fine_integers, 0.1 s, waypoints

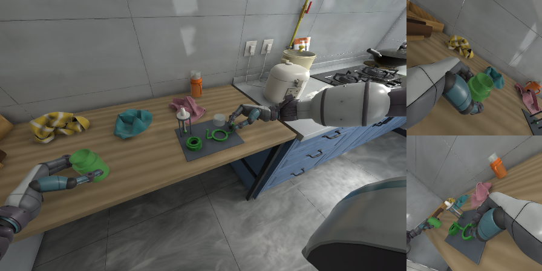R 571 -402 48, -9 94 -32, 100 9 -1, 3, tips 21 44 153, 29 67 155, 6 68 154. L 657 140 51, 32 -83 -45, -93 -36 0, 60, tips 22 -14 153, 30 -94 154, 6 -95 155. Base. Camera 249 -44 428, 61 -38 -69, -53 -85 0
57110,-40194,4759,-13693,-14897,-9766,319,2130,4400,15267,2924,6688,15451,588,6830,15369,65689,13967,5085,18718,-12806,11492,6030,2165,-1357,15319,2992,-9389,15442,581,-9464,15454,0,0,0

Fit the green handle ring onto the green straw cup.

57108,-40196,5759,-13771,-14840,-9824,0,2444,6879,14325,2885,5067,14785,639,6081,15030,65580,13792,5684,18602,-12800,11431,4560,2272,-4175,14916,2966,-7664,15138,597,-8340,15219,-11,-9,0
